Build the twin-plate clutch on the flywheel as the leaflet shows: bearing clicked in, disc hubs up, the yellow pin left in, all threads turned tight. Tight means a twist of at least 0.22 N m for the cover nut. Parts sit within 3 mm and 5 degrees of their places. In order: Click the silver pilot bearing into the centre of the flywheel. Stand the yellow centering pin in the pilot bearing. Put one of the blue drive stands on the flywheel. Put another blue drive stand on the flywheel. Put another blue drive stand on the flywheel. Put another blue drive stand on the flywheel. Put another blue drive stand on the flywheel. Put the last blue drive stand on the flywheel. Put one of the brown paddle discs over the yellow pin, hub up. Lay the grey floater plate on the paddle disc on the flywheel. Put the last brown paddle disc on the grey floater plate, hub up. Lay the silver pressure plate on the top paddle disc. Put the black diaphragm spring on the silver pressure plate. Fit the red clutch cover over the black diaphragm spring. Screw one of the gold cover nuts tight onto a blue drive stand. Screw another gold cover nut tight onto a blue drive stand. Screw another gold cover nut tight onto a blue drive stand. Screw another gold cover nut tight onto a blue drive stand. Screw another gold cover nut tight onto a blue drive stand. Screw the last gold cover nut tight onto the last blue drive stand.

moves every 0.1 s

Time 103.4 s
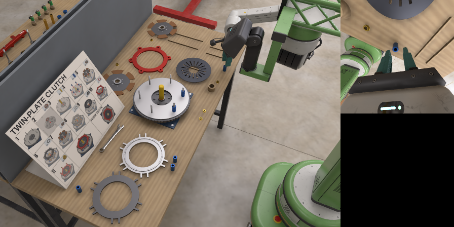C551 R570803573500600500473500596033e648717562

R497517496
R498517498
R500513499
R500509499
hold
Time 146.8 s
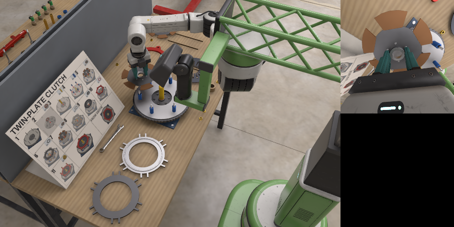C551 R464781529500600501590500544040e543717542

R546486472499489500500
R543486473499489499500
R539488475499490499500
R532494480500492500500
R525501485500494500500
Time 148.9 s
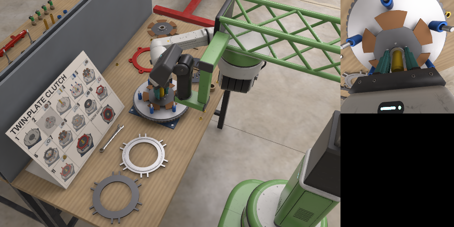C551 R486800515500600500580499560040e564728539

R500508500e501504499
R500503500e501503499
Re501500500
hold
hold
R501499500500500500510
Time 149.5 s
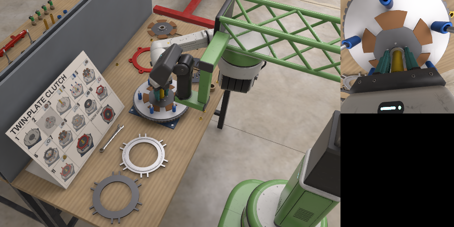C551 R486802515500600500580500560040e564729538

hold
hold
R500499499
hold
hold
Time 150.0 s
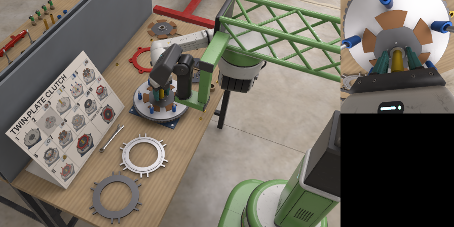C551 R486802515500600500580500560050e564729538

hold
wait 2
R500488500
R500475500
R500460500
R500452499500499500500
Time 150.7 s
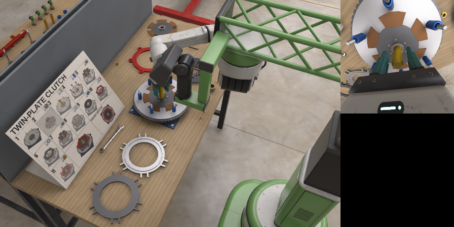C551 R486792515500600501580500560050e564724540

R497452494500493500500
R494460488500485500514
R490480479500475500500
R487498473499467500500
R485507470499464499500
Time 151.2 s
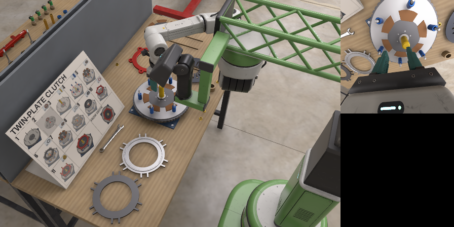C551 R482777507500600500556500583050e557714543

R485508470500463500500
R485508470500463500500
R485508470500464500500e467504497
R485508470500464500500
R486508470500463500500
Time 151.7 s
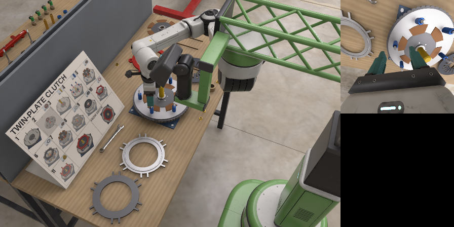C551 R474782491500600500492500600064e539715542

R486508470500463500500
R485508470499464500500
R485508470499464500500
R485507470500464500500
R485507470500464500500
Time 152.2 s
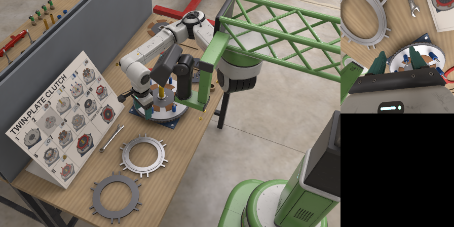C551 R467786476500600500432500573064e520715537

R486507470500464500500e467504485
R486508470499463500500
R485508470499463500500
R485508470500464500500
R485507470500464501500
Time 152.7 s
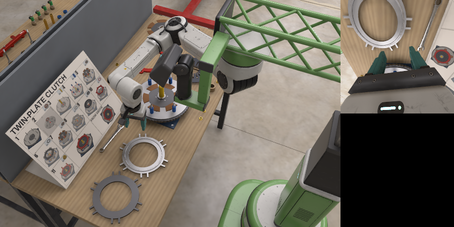C551 R459790460501600500401501515064e502715528

R486507470500464501500
R486508470500463500500
R485508470500463500500
R485508470499464500500
R486507470499464500500
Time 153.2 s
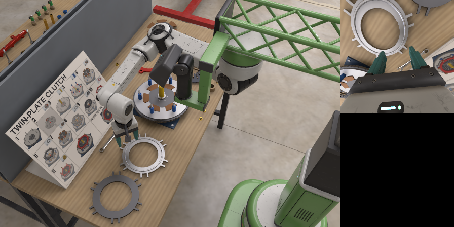C551 R451795444500600500413500451064e487715515

R486508470500463500500e478504475
R485508470500463500500
R485508470500464500500
R485507470500464501500
R486507470500463501500
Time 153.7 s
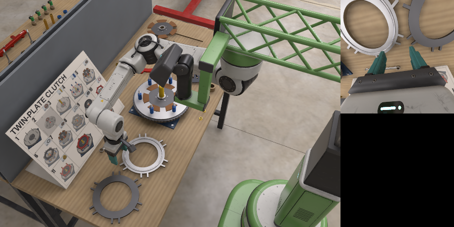C551 R443799428500600501462501408064e475716500

R486507471499464500500
R487508472499466500500
R489509477500470500500
R491509481500475500500
R495510489500483500500
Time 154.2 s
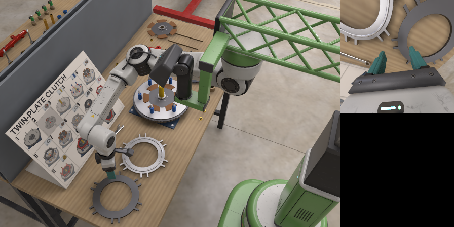C551 R437804415501600500518500402064e468718486

R498511496500490501500
R500507500500495501500
hold
hold
hold
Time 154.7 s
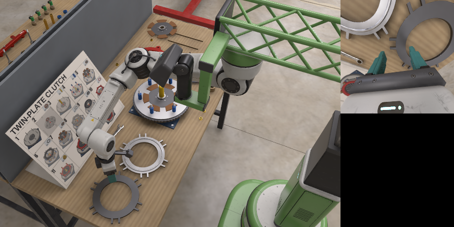C551 R436807414500600500528500404064e468719485

R500506499
R500512499
R500516499
R500514499
R500511500
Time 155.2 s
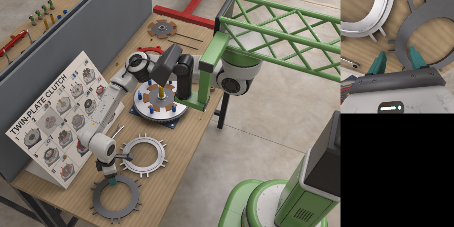C551 R436813414500600500528500404064e468723483

R500508500
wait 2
R500500500
R500500500500500500460
R500500500500500500460
R501499500500500500460
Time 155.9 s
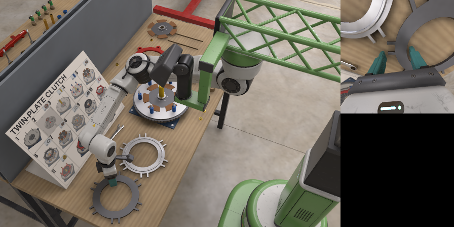C551 R436815414500600500528500404063e468724483

hold
R500500500500500500460
R500500500500500500460
R500500500500500500490
R500500500500500500490
R500500501500500500490
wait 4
R500495500503500500500
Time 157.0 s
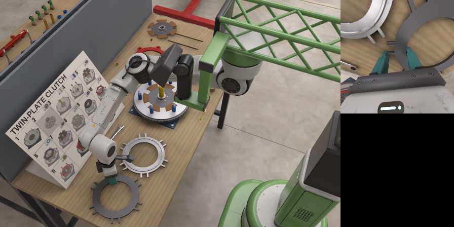C551 R436814414500600500528500404049e468724483

R500489499506500501500e495493491
R500481499510500501500
R500477498513500501500
R500475496515500501500
R501472495515500501500
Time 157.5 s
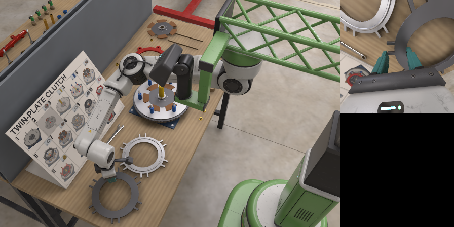C551 R436805413498598520527520406049e464717474

R501472493515500501500
R501473492515500501500
R501474490514500501500
R501474489514500501500
R501470489513500501500
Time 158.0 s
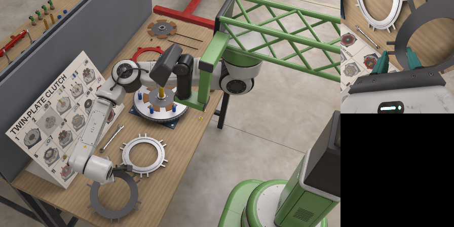C551 R437792408496588547527546416049e460707455

R502465492510500501500
R501459496504500500500
R500455501500500500500
R500454504e501467511
R500455505e503463511
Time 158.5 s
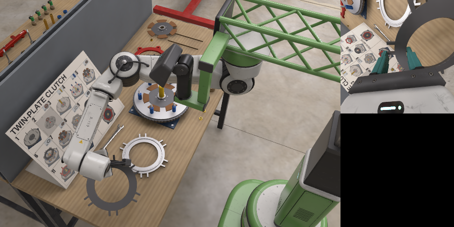C551 R437771408495584554526554420049e459694451

R502456507498501499500e504464512
R504458511497503500500e506462515
R510464519496507501500e508464525
R515472526495510501500e509474535
R519483532494512501500e510484543
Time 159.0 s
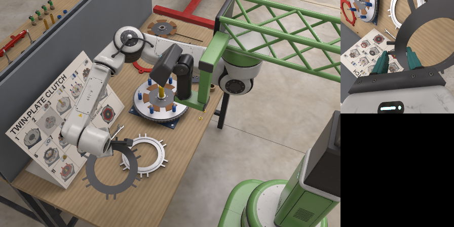C551 R441753418499586551516551415049e463677461

R521492534494514501500e511490545
R522497536494514500500e513492545
R522498535494514500500e514497545
R522498535494515500500e516503548
R522498535495515501500
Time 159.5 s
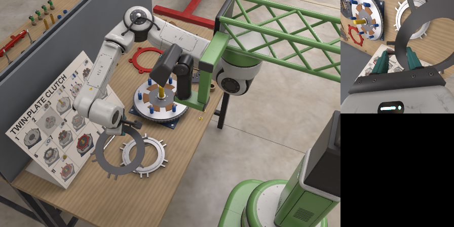C551 R453753437509590544492544411049e469674484

R522498535495515500500
R522497534496514500500
R522497534496514500500
R522498534496515500500
R522498535496515500500
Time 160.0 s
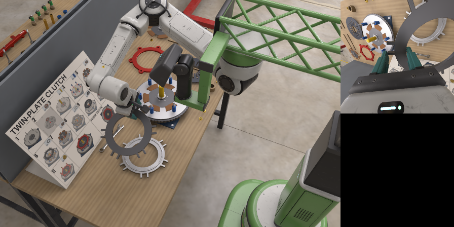C551 R464753456520591536468541414049e481673505

R521497535496515500500
R522497534497515500500
R521497535497515500500
R521497535497514499500
R521497535498515499500
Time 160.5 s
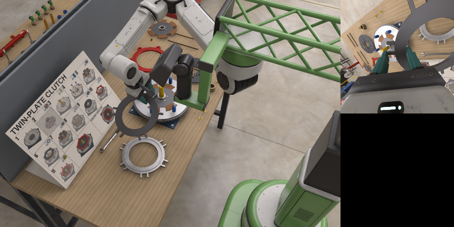C551 R476753475531591527448540425049e499672522

R522497534499515499500
R521497535499515499500
R521497535499514499500
R521497535499514499500e543494517
R521497534499514498500e541495514
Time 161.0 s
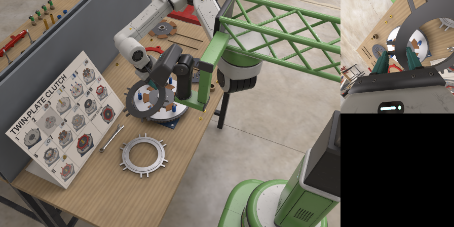C551 R487753493541590518431543442049e519671533

R521497534500515498500e539496512
R521497535501515498500e538496510
R521496535501514498500e536496508
R520497533501513498500e533497506
R518497531501512499500e528497503
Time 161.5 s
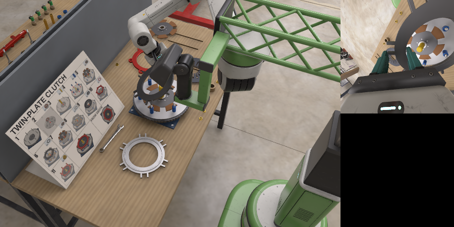C551 R498753512550586509422550463049e536669537

R515500527501511499500e523500503
R511503522501509499500e516503503
R505509515501506499500e506506503
R501514508500503500500e500509503
R497513503500501502500e497509502
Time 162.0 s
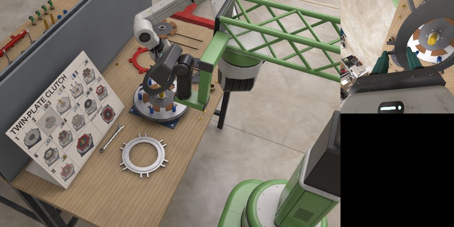C551 R503758520555583505420554474049e541672539

R496509501e500507502
R497503500e502503501
R499499499499500502500e503500500
R499497499e503499500
R499497499499500503500e504500500
Re503498500
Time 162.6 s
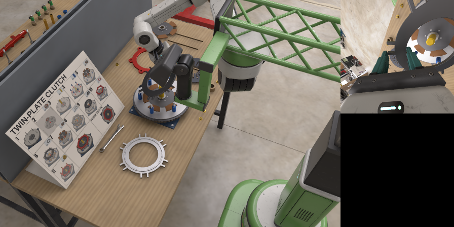C551 R502760521554584505420554474049e541674539

hold
R499501500
R498507500499500503500
R498513499
R498516499
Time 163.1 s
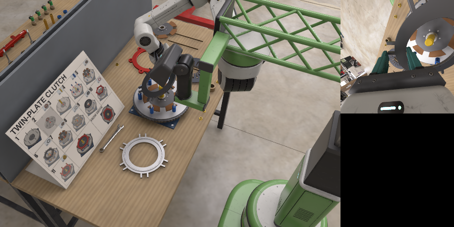C551 R502764521553585505419552474049e540677540

R499517499
R500516500499500503500
R500515499499500504500
R500512500
R500510499499500503500
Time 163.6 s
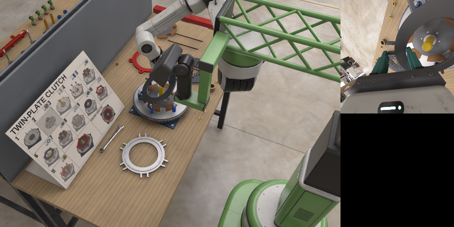C551 R502774520552585505418551473049e539683541

R501508500
R501507500499500504500
R502506500499500506500
R503506500499500508500
R504507500499500509500
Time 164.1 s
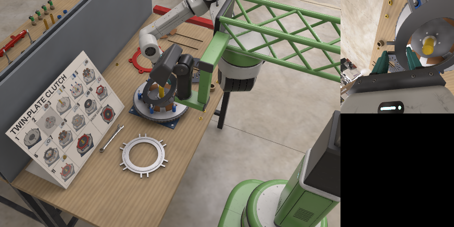C551 R503779521547588505416546473049e543686542

R504509500499500509500
R504509500498500510500
R503510500498500510500
R503510500499500509500
R503511500499501508500
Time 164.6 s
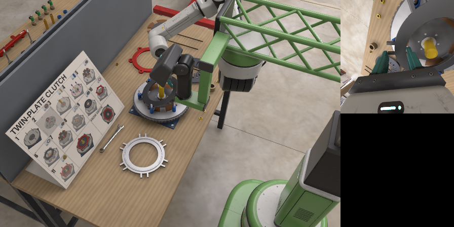C551 R505785521533594503410533472049e553688543

R502512500500501508500
R502514500500501507500
R501513499499500508500
R502511500498500509500
R502511500499500509500
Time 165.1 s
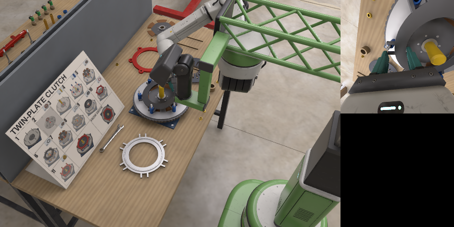C551 R507793521521598502406521472049e561693543

R501511500499500509500
R501511500499500509500
R501510500499500508500
R500510500499500508500
R500509500499500506500
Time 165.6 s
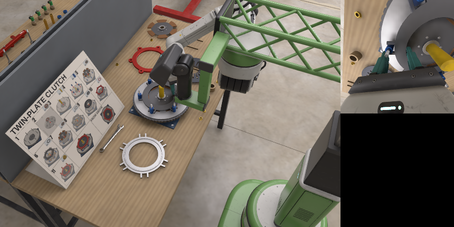C551 R507800521506600500404506472049e571698542

R500506500500501504500
R500504500
R500501500501500500500
hold
hold
R501501500501500498512
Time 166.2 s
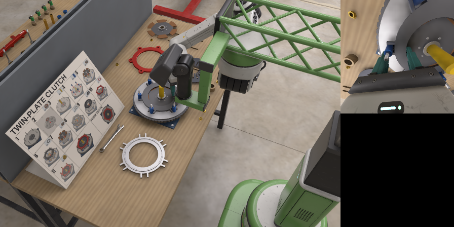C551 R507802521501600499404501472049e574700541

hold
hold
hold
hold
hold
hold
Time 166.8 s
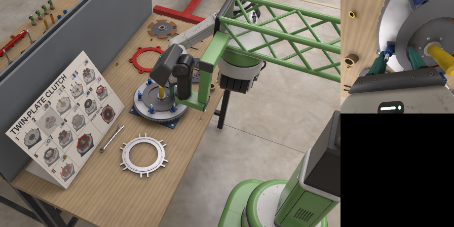C551 R507802521503600500404502472061e573700541

hold
R500490500
R500479500
R500469500
R500466500
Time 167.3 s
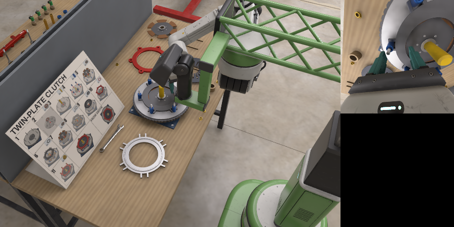C551 R507795521503600500404503472061e574695541

R500472500
R501481500
R500490500
hold
hold
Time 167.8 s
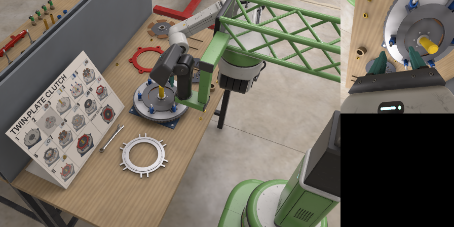C551 R507786521503600500404503472061e576688540

hold
hold
hold
R500501500
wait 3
B501499500
B502492500
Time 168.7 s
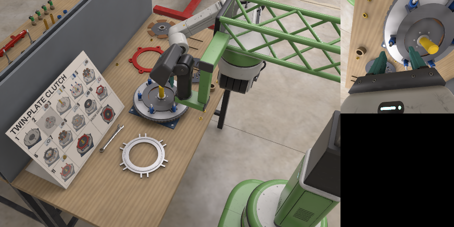C551 R507786521503600500404503472061e575688540

B502483500
B503474500
B504465500
B505458500
B506452500
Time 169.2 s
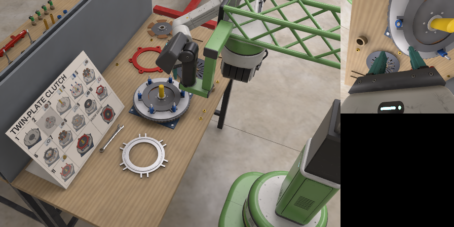C551 R512786536503600500404503472061e580688556

B507447500
B507443500
B507440500
B507440500
B507441500
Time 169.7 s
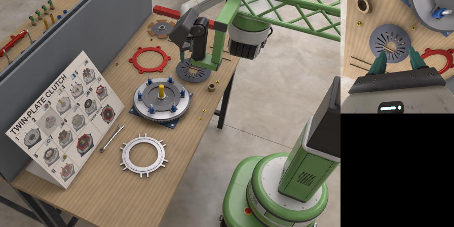C551 R521786566503600500404503472061e590688585

B507444500
B507448500
B506453500
B505460500
B504468500
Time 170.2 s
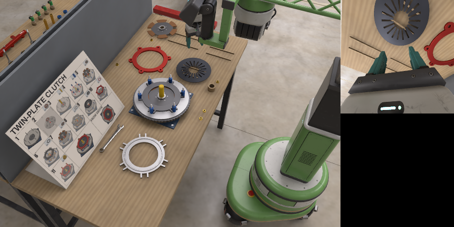C551 R530786592503600500404503472061e598688611

B503477500
B502486500
R500499499
hold
hold
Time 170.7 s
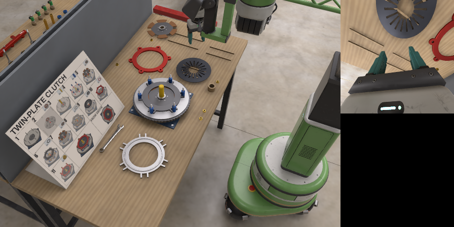C551 R531786598503600500404503472061e600688617

hold
R494502508500500500491
R487504517
R479506528
R474508536500500501500
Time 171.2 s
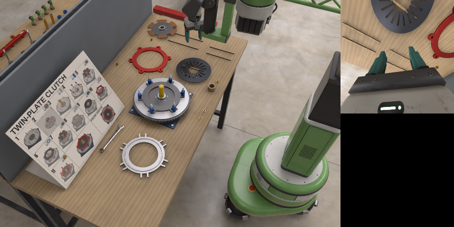C551 R527788605503600500404503472061e596690618

R470509540
R470509541
R470509541
R470509541
R470509541500500501500
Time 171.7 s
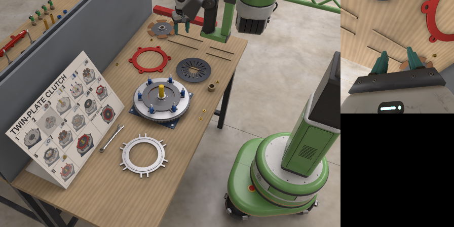C551 R511793626503600500404502472052e584698621

R470509541
R470509541501500501500
R469509541
R469510542501500501500
R470510541
